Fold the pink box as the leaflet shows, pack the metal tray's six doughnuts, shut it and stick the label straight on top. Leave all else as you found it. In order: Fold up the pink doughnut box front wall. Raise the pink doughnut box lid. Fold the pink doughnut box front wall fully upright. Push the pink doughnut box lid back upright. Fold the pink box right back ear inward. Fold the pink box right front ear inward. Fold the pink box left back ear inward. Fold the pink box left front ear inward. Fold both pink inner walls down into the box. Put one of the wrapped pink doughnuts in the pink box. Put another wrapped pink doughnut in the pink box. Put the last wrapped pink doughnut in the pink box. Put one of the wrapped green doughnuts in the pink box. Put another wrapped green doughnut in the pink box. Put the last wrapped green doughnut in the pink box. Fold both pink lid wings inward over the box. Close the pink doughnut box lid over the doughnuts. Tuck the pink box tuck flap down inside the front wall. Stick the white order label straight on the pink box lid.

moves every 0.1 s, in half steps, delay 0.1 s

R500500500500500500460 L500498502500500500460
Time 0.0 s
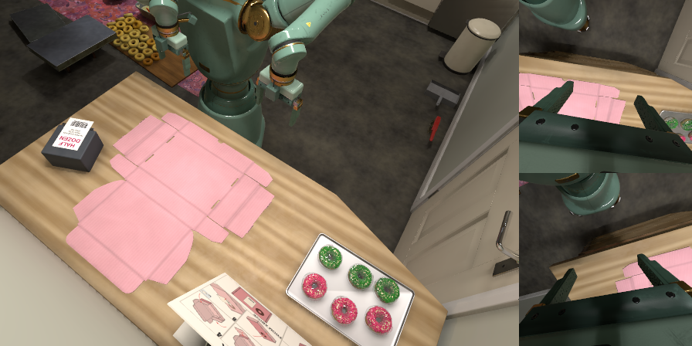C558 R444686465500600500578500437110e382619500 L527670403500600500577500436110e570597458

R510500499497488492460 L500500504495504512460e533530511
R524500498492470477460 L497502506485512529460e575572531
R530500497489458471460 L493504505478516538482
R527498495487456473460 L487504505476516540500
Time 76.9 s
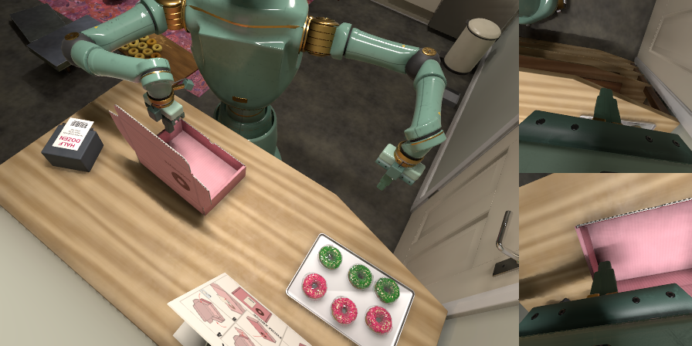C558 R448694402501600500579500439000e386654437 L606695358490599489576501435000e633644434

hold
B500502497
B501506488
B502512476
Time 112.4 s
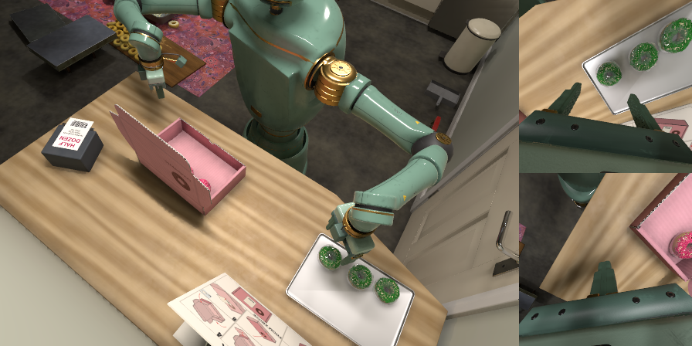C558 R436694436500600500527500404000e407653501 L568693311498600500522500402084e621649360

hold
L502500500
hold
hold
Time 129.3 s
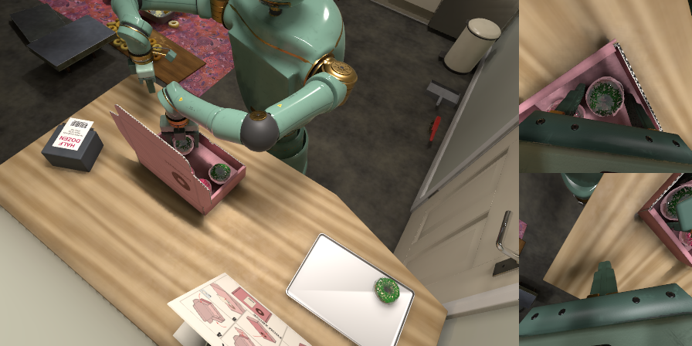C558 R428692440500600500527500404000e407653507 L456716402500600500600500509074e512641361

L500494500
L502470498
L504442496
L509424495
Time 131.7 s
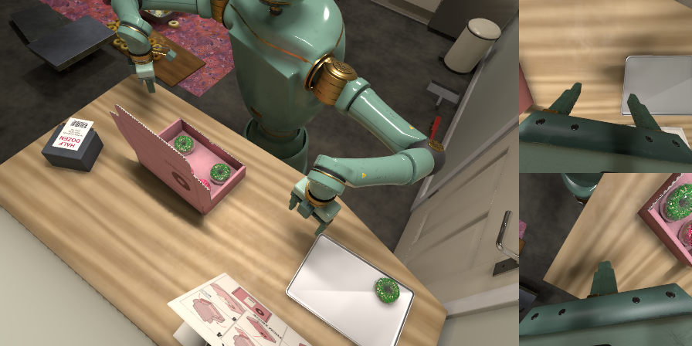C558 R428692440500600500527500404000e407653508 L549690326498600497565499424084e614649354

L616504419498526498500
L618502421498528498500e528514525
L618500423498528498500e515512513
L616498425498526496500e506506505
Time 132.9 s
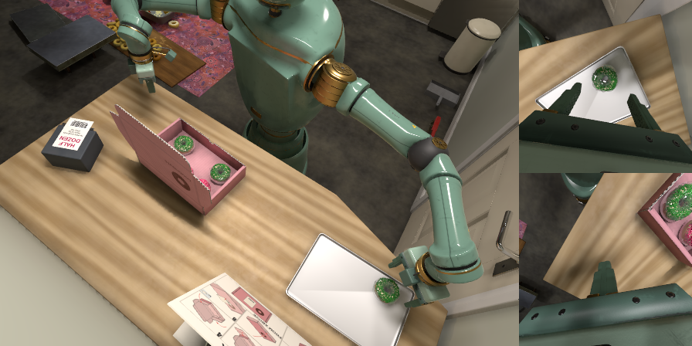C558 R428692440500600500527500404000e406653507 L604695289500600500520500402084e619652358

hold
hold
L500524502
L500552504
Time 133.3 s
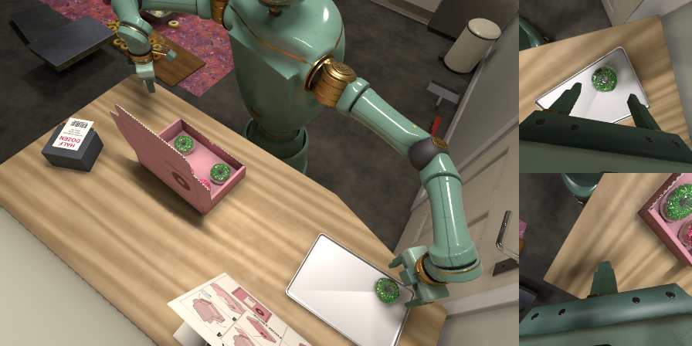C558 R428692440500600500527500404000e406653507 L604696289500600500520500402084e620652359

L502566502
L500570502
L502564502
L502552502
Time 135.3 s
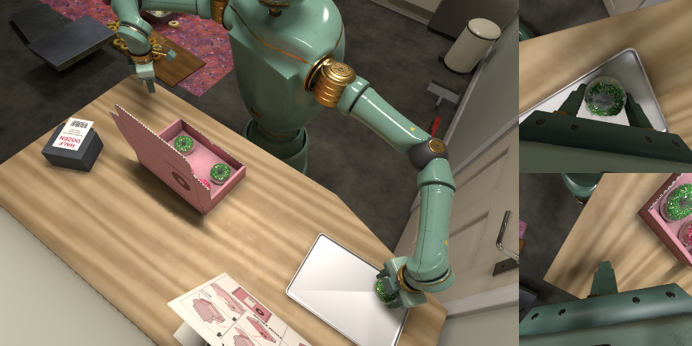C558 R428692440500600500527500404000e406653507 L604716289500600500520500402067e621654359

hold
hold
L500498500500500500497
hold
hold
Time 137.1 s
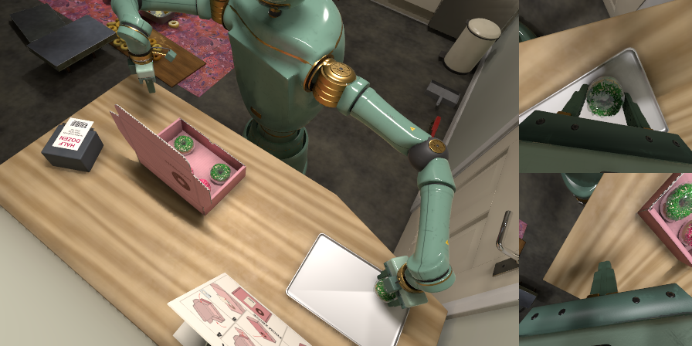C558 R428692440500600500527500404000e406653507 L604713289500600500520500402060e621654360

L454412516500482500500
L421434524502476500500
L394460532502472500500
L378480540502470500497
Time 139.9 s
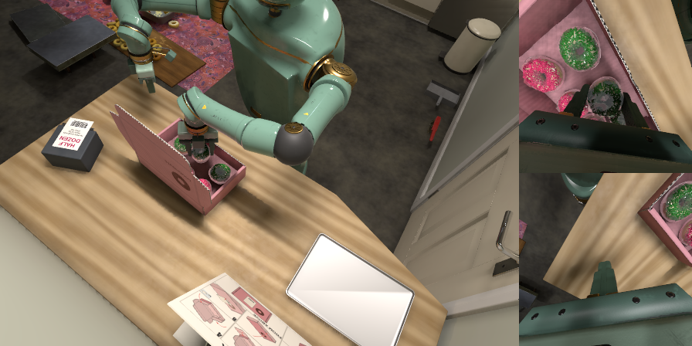C558 R428692440500600500527500404000e406654507 L472709389500600500600500510057e530637349

L500528502
L502514500
hold
hold
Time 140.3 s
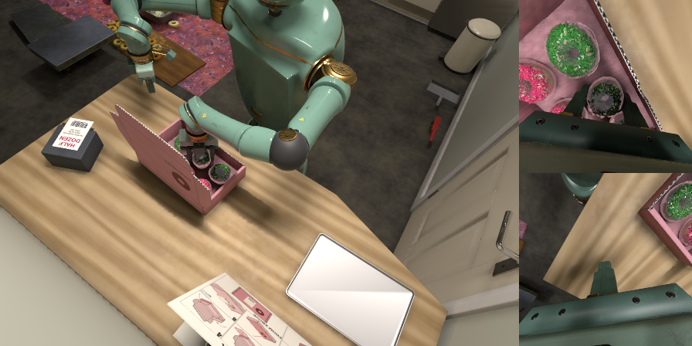C558 R428692440500600500527500404000e406654507 L472716389500600500600500510057e529641349

hold
L500500500500500500518
hold
hold
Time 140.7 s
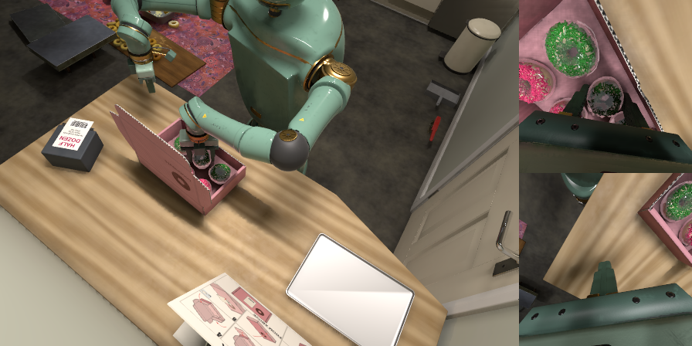C558 R428692440500600500527500404000e406654507 L472716389500600500600500510072e529641349

hold
L500494502
L500474500
L500452498
L500438500
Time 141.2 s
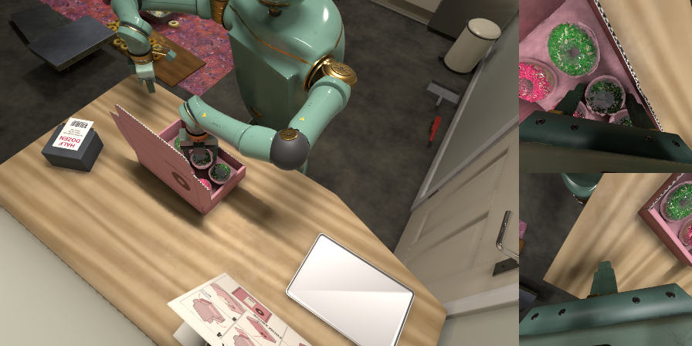C558 R428692440500600500527500404000e406654507 L472714389500600500600500510075e529640349

L500432500
L500436500
L502448502
L502472502
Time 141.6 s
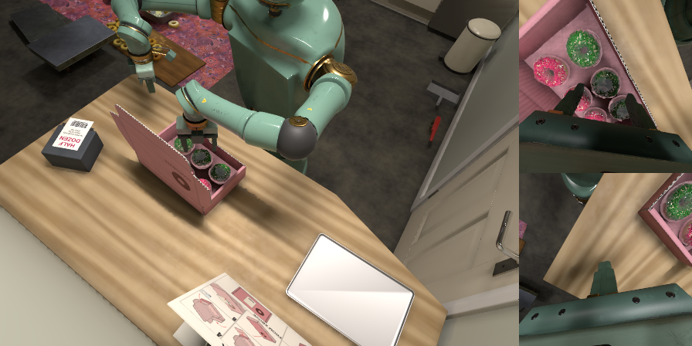C558 R428692440500600500527500404000e406654507 L472700389500600500600500510075e531630350

L500492500
hold
hold
Re500490502 L502498502
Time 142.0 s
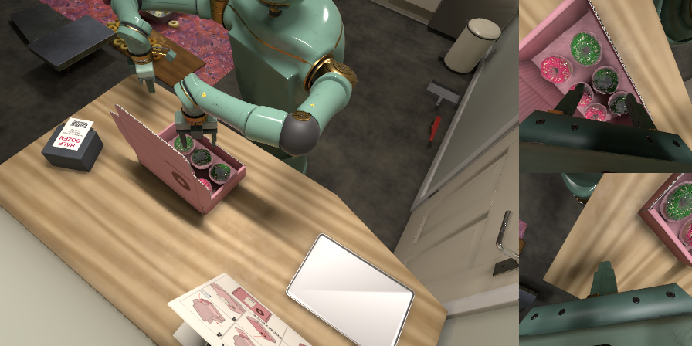C558 R428692440500600500527500404000e406654507 L472696389500600500600500510075e532628351

R502486502e505446511 L502486502e503470510
R502470502e510406517 L502470502500500502500e508434523
R502460502498500502500e517400516 L504460502e509422529
R500466502e517416510 L502466500e505436527
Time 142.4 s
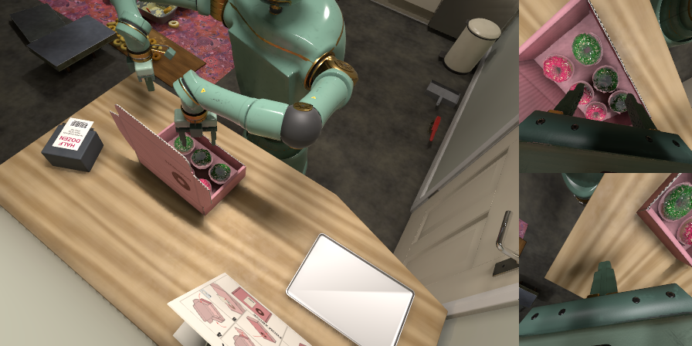C558 R428689440500600500527500404000e407642509 L472693389500600500600500510075e532621353

R498480500e514438505 L498480500e500456520
R498496500e506470501 L498498498e495482512
hold
R500500500500500498500 L500498500500500500500
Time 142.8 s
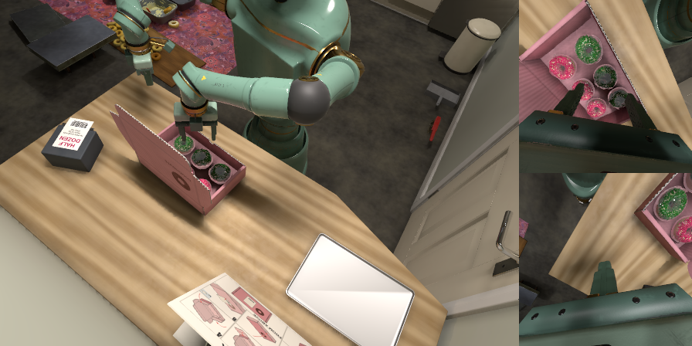C558 R428685440500600499527499404000e410629511 L472689389500600500600500510075e533611357

hold
hold
R502498500 B501497505
L502500500 B503489519
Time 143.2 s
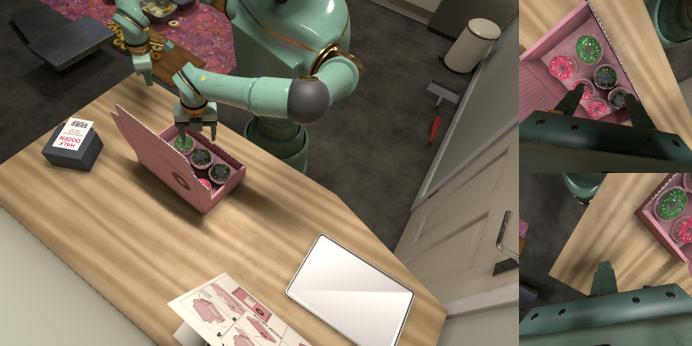C558 R428685440501600500527499404000e410629511 L472688389500600500600500510075e533611358

B505480535
B507475544
B507475543
B505482532
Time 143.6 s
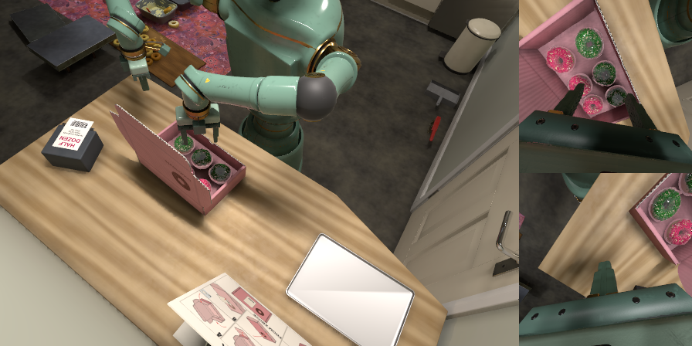C558 R425685434501600500536499407000e401629502 L474689387500600500598500519075e538611361

hold
hold
hold
hold
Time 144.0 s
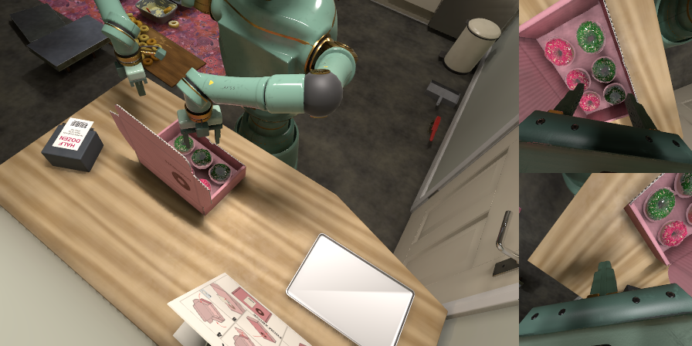C558 R424685429501600500541499409000e396629496 L475689385500600500597500525075e540611363

hold
hold
R500496498500498500540 L502494498500502500466
R495482487498488500500 L506474482500508500500
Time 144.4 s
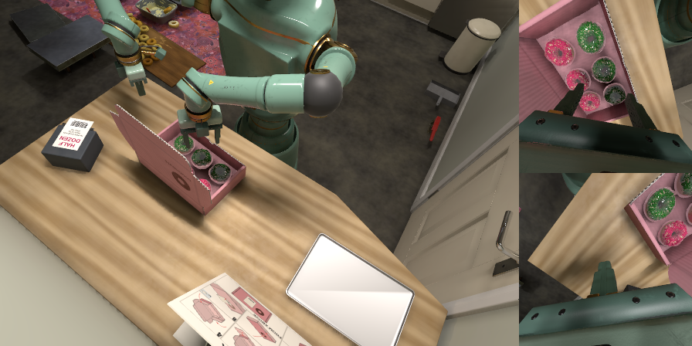C558 R424685429501600500541499409000e396629496 L475689385500600500597500524075e540611363

R490464475494476499500 L512448463500518502500
R485452464492460501500 L518420441500536504500
R484446458490448501500 L521402428499552506500
R484446458490444501500 L519404426497564508500
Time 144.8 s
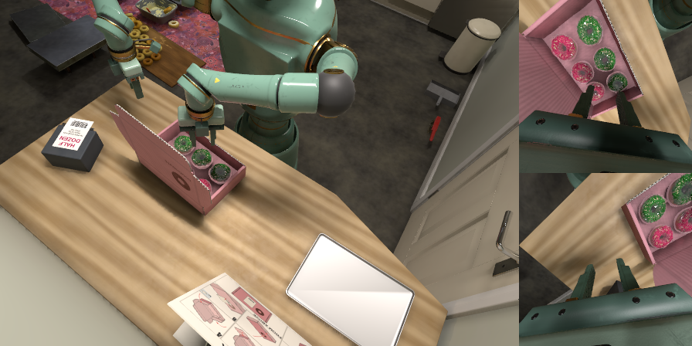C558 R422678424501600496558496418040e396628494 L477678377498600500600502509041e548609362

R486450462488442501500 L517414429497570508500
R487454465488442501500 L517426433495572508500
R487454465488442501500 L516438437495574510500
R488454463490440501500 L514448441495574512500
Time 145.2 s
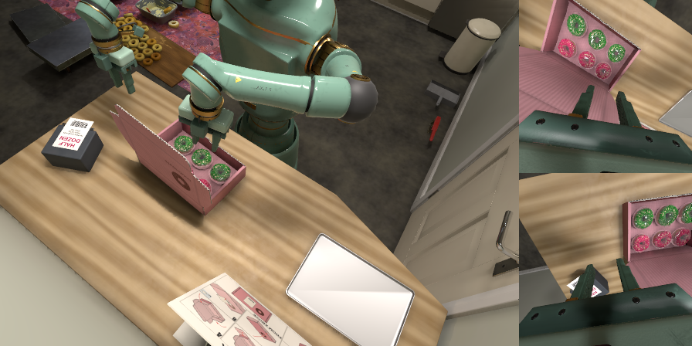C558 R418667415504599489587491452040e397627490 L481658361492600501591508458041e557610359

R487456465490442501500 L511456445495574512500
R489460465488442501500 L511464449495574512500
R491460465488442501500 L509470453495572512500
R491460465488442501500 L508478455495572512500
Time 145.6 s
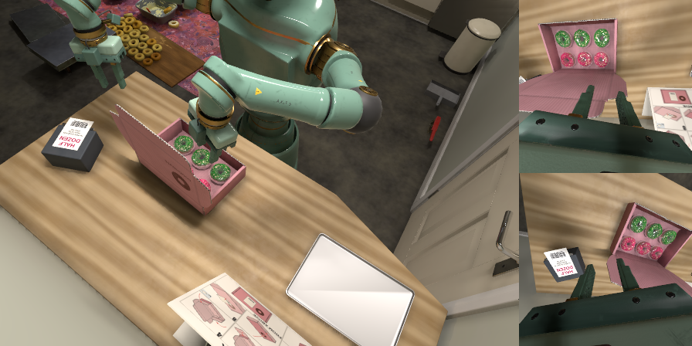C558 R415656406512598483599489502040e399628481 L484647348484598506546513412041e560616356

R491462465488442501500 L510484457493574513500
R491466465488442501500 L508492461493574513500
R495470465488442501500 L508498463495572514500
R499478466488442501500 L505506466495572514500
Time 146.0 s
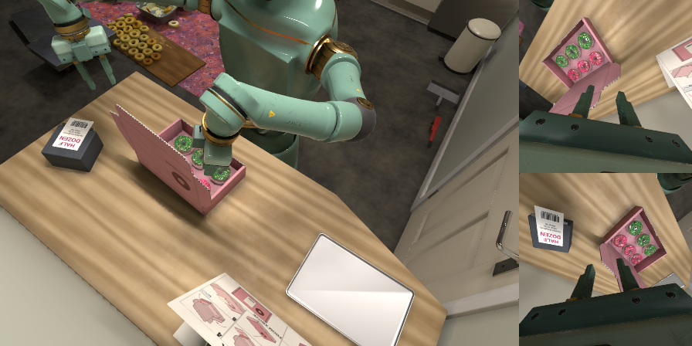C558 R413649399519597482591490541040e402627474 L485644339480597512497512401041e559621355

R501492468490446501500e523512452 L503512472495572514500
R510518475492458501500 L497524486495562514500
R516540479494474501500 L492536497497546512500
R517544486 L489544509497524506500
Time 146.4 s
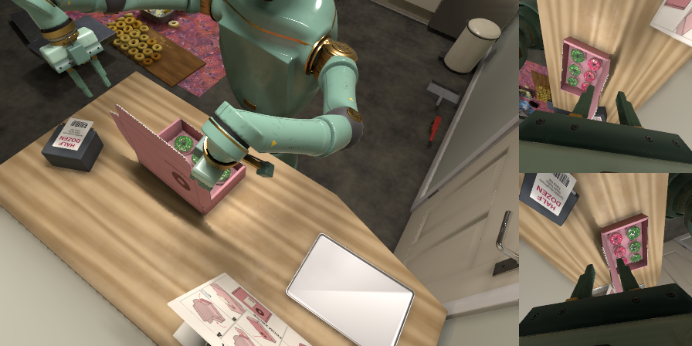C558 R413648392526595483567495574040e406630464 L485648333479595521446506416041e554627353

R517538492498498500500 L487548515
R510522497 L491530511500500500500
R502506500
L502498502
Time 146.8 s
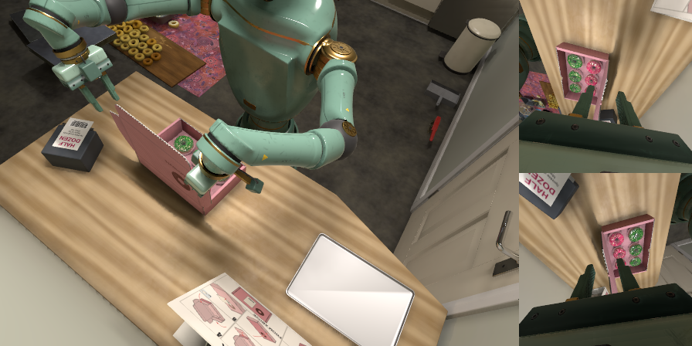C558 R416656389526595483563496577040e406637463 L483657335479595522437504423041e554634352

hold
hold
hold
R508520501 L497518510
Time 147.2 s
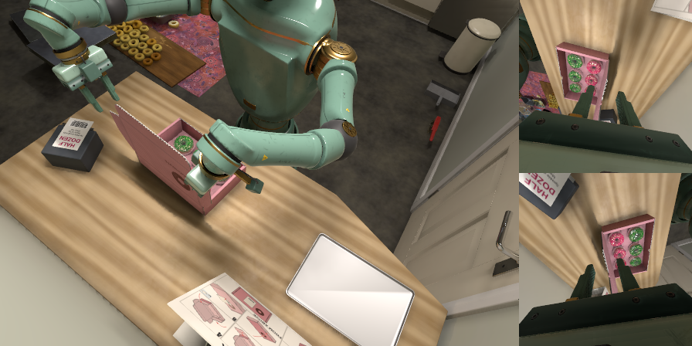C558 R416656389526595483563496577040e406637463 L483657335479595522437504423041e554634352

R512540499 L494538516
R512544497 L491546513
R511538495500500500460 L491540511500500502460
R506524499 L497522508
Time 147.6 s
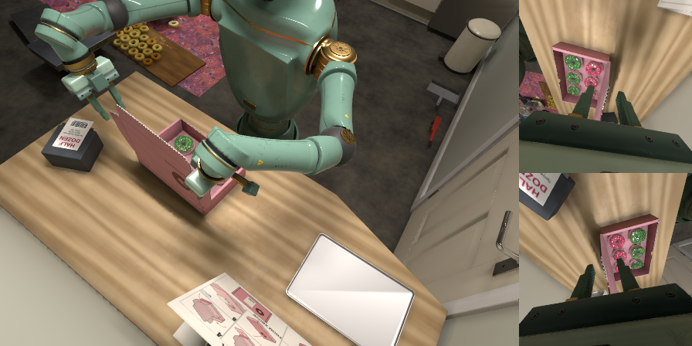C558 R419664389526595483563496577040e405642463 L481665337479595522437504423041e555639351

L502506502
R502498502
hold
hold
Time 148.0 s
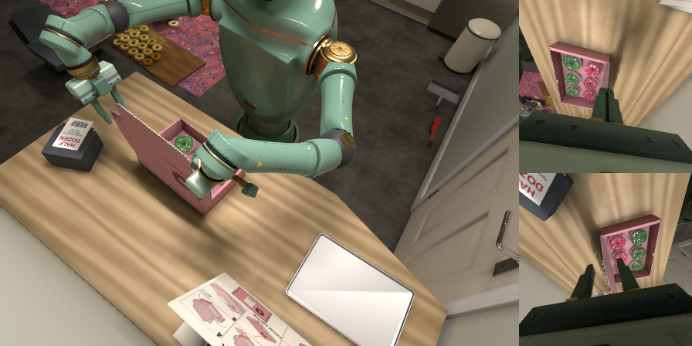C558 R419666389526595483563496577038e405644463 L481667338478595522437503423002e556641351

hold
hold
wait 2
R502498502500504500500 L502500502500496498500
R506498505502526502500 L503500508500474498500
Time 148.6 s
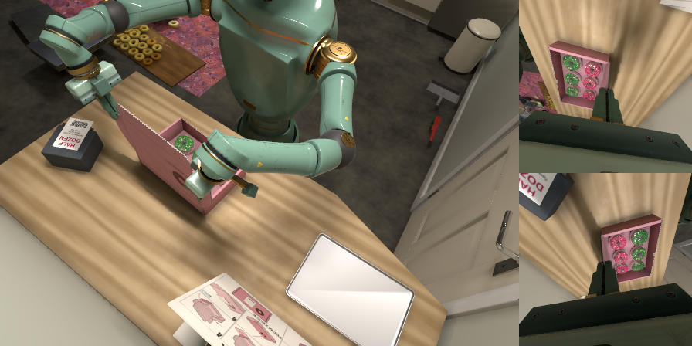C558 R419666389526595483563497577002e405644464 L481667338478595522437503423002e556641351

R511498509502550502500e488502523 L507498513498450498500
R515498510502560502500 L508498517498440498500e534500497
R515498510502562500500 L506498517500438496500
R515498508502562500500 L502498516500438496500
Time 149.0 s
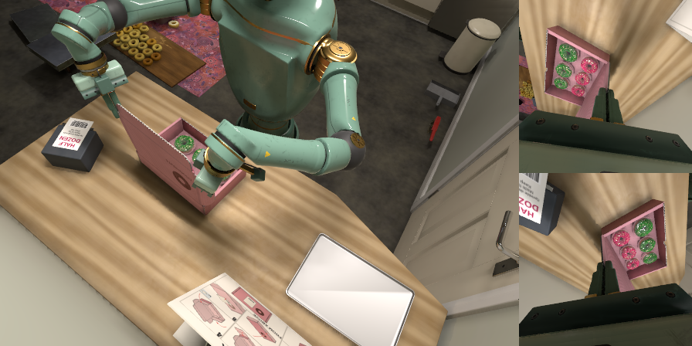C558 R421666390518595476584497554002e403644468 L482667340473595513464502407002e562642351

R516498506502562502500 L500498516500438498500
R516498504502562502500 L500498518500438498500
R516498502502562500500 L498498518500440496500
R516498500502560500500 L494498516500440496500
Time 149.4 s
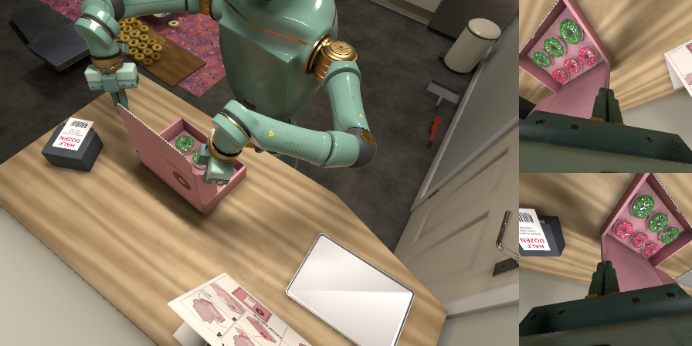C558 R424666391504596471600498508002e401639471 L483667343471596498512502401002e567638351

R516498498502560502500 L494498516500438498500
R515498495502562502500 L492498515500440498500
R515498495502562502500e521466474 L490498515500440498500
R515498493500560502500e523466474 L489498513500440498500
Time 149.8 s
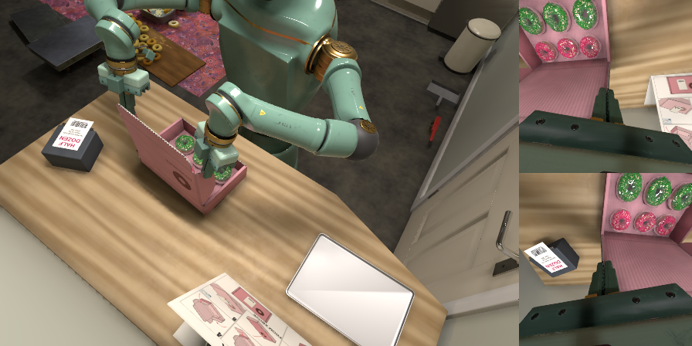C558 R427666391490596474592499461002e404631468 L481667346477596484556500417002e564631351

R513498493500556502500 L491500511500444498500
R509498495500534500500 L493500507502466500500
L498500504502488500500
hold
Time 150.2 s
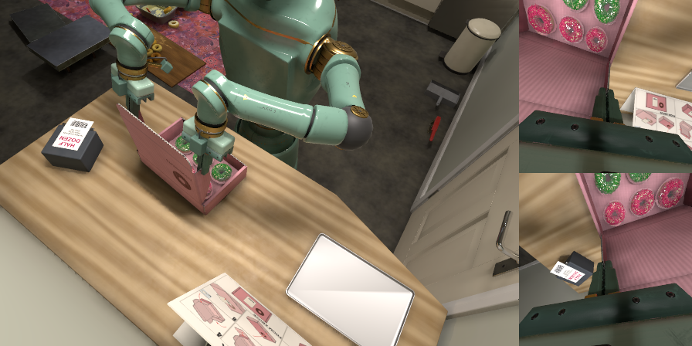C558 R429666389480596481571500429002e408624464 L480667348485596476583499445002e559625353

hold
R496498504498470500500 L506500497502530502500
R489498507498440498500 L511498491502560502500
R487498509498432498500 L511498489502568502500
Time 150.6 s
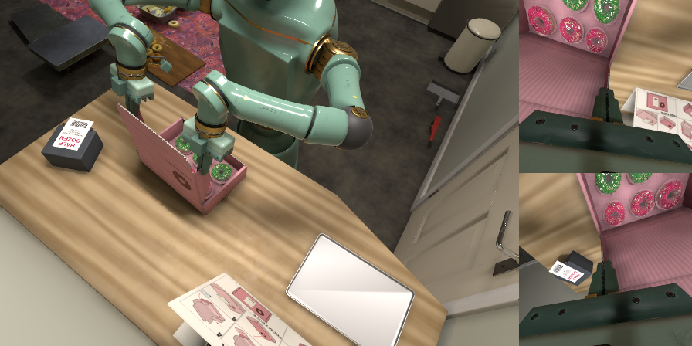C558 R429666390484596477581500442002e405628467 L480667347481596479574500432002e563629352

R487498509500432498500 L509498489502568502500
R487498505500432498500 L509500487502568502500
R488500503498438498533e491542509 L507500487500564502533e507536495
R492500503498462500500 L505500492500538502500
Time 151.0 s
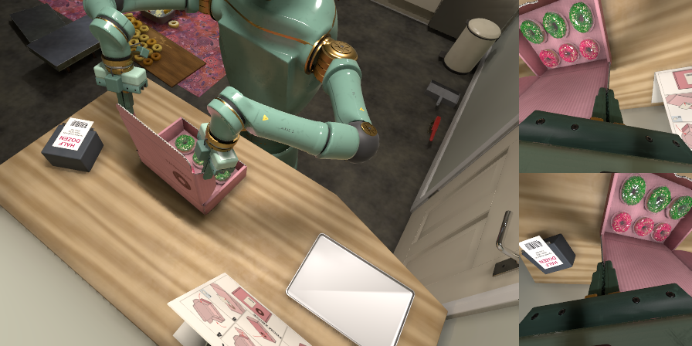C558 R426666391498596472599498485002e402635470 L482667345473596492535502406002e566635351

hold
L502498500498500500500
R500496504500500500500 L504494502498500500500
R496482522498496500500 L522480502500504502500
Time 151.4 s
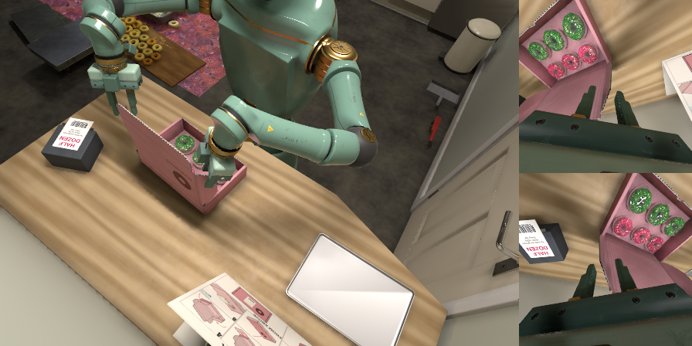C558 R425666391503596471600498502035e402639471 L483667344472596497519502402035e567637351

R492468543492492499513 L544468500499510508513
R483476551478474494500 L553476491500526524500
R470498541465456491500 L548498479500542536500
R461520512465442487500 L522518464505556535500
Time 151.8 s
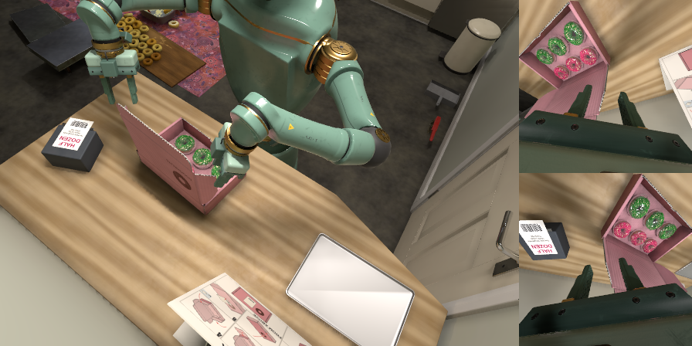C558 R422661399507593464599497512048e398641481 L490662343463593500508503400048e577639351

R457530484473432485500 L492528455509568531500
R457534468475428484500 L479534452509572529500
R465532466477432484500 L476532457509568527500
R487524469483452490500 L470522481506548519500
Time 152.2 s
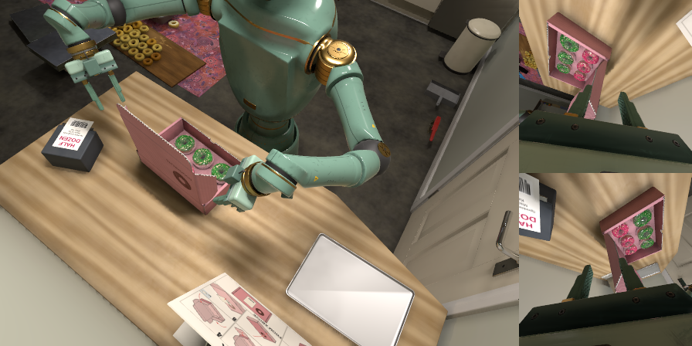C558 R413667397539581455581494559048e397656485 L491667334448580529459506409048e578651351

R509514467488474495500 L464514502501526510500
R523504474496490498500 L470506515500512504500
R524500484 L480500520
R523498492500500502500 L486498523
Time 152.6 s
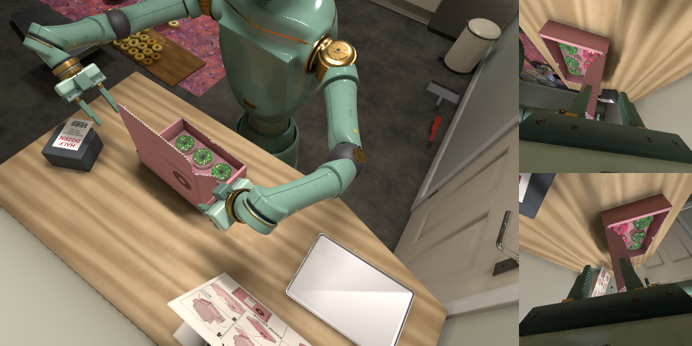C558 R414670390554574460563496578048e401659475 L484671333450574545436504423048e565653351

R527498495 L490498525
R526498497 L492498523
R526498497 L492498523
R527498495 L490498525
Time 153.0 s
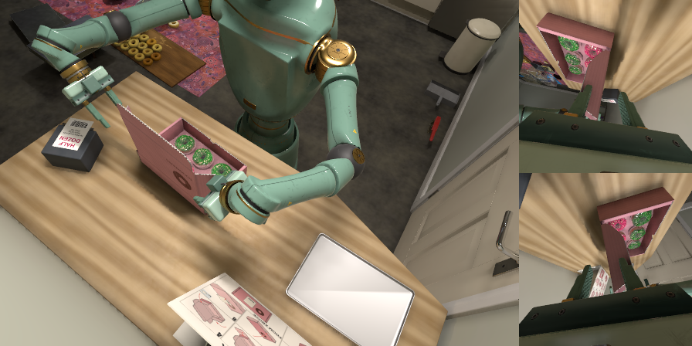C558 R418670389553574460563496578048e401660475 L481671337450574545437504423048e566654351

R527498495 L488498525
R525498492e507510491 L488498523
R525498488 L484498521
R523500486 L480498520
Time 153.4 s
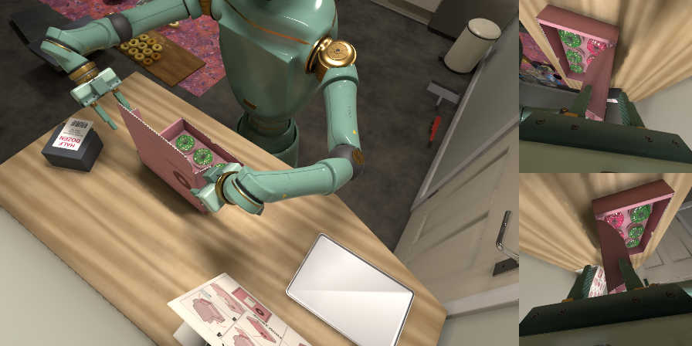C558 R424670387553574460563496578048e402661473 L479671342450574544437504423048e566655351

R522500482 L478498518
R520498482 L478498516
R518498482498500500460 L479500512500500500460
R510500485500500500460 L481500506500500500460
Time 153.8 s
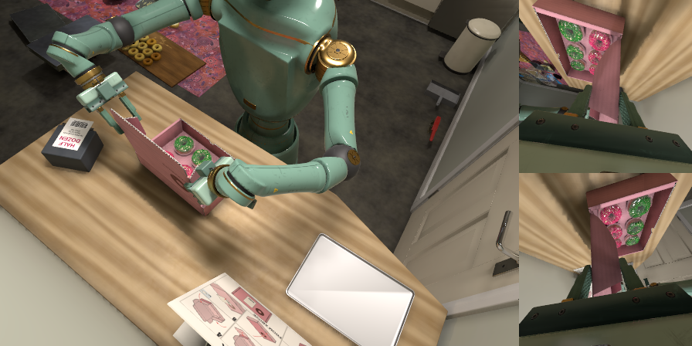C558 R428670384554574460563496578049e404661470 L474671346450574545437504423049e563655351

R503500488500500500460 L486500501500500500490
R505500490 L492500501500500502490
L498500504500500502490
L500500504500500500490
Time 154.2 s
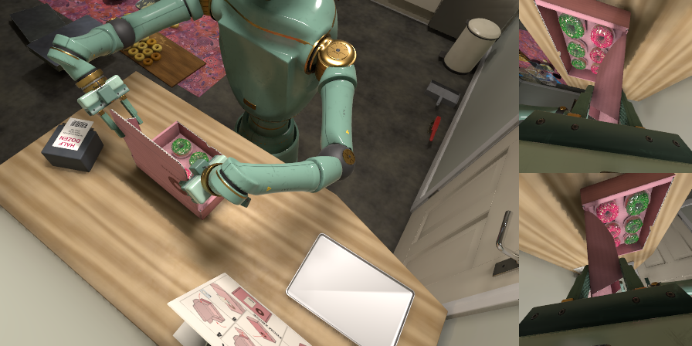C558 R429670381554574460563496578049e405661467 L471671346450574544437504422042e560655351

L500500502500502500490
L500500502500502500490
hold
hold
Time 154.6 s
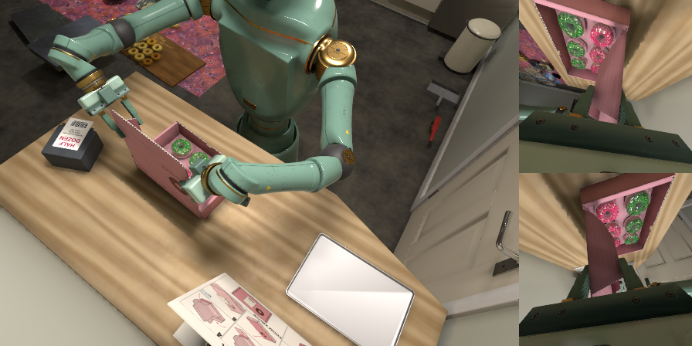C558 R429670381553574460563497578049e405661467 L471671346450574544437504422040e560655351

R500500500500500500506 L500498504500502500506
L495496506
R502498498 L493494507
R506496497 L493492507500502500506
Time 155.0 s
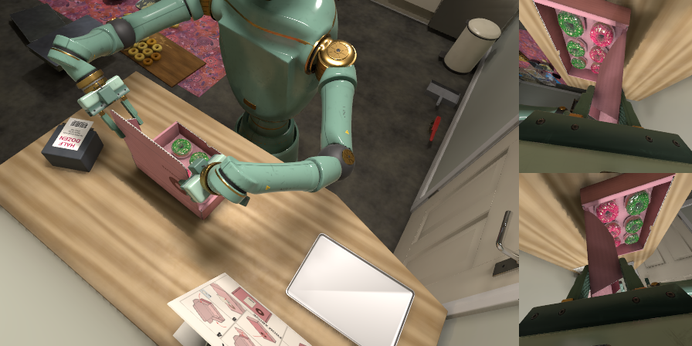C558 R429670381554574460563496578049e405661467 L471671347450575544437504422039e560655352

R509494495 L493492509500502502506
R509492495 L493492507500500502506
R511490495 L495494506500500500506
R513490493 L498496504500500500506
